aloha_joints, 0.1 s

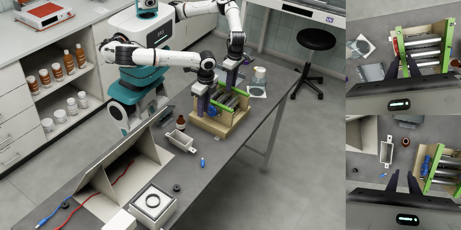R joints 122 31 -121 83 -62 82 45, 521 -200 168, 0 0 -100, 5 100 0, 30. L joints 110 13 -107 73 -67 84 53, 521 55 146, 0 0 -100, -5 -100 0, 30. Torso joints 380. Base. Camera 1046 -1166 1122, -43 61 -66, 82 58 0
[1.928, 0.231, -1.871, 1.282, -1.175, 1.474, 0.931, 0.24, 2.128, 0.545, -2.109, 1.450, -1.074, 1.426, 0.786, 0.24, 0.380, 0.000, 0.000, 0.000]

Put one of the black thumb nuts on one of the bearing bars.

[1.937, 0.227, -1.864, 1.275, -1.168, 1.488, 0.930, 0.24, 2.128, 0.546, -2.109, 1.452, -1.074, 1.426, 0.787, 0.24, 0.380, 0.000, 0.000, 0.000]
